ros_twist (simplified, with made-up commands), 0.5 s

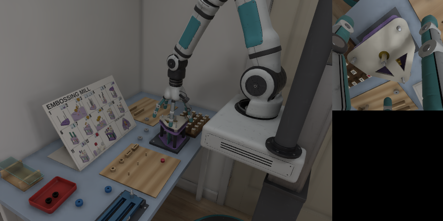R 419 -50 158, -1 0 -100, 99 10 -1, 158, tips 0 -88 147, 84 -27 149, 53 72 147, -52 73 147, -87 -29 146. Base. Camera -65 792 686, 47 -75 -46, -83 -55 5

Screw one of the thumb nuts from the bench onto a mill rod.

twist: {linear: {x: 0.001, y: 0.000, z: 0.014}, angular: {x: 0.00, y: 0.00, z: 0.05}}
gripper: {position: 0.152}
thumb: {thumb_x: 0.000, thumb_y: 0.016, thumb_z: -0.001}
index: {index_x: -0.015, index_y: 0.005, index_z: -0.001}
middle: {middle_x: -0.008, middle_y: -0.012, middle_z: 0.000}
ring: {ring_x: 0.008, ring_y: -0.012, ring_z: 0.000}
little: {little_x: 0.013, little_y: 0.004, little_z: 0.000}
cmd_vel: {linear: {x: 0.000, y: 0.000}, angular: {z: 0.000}}
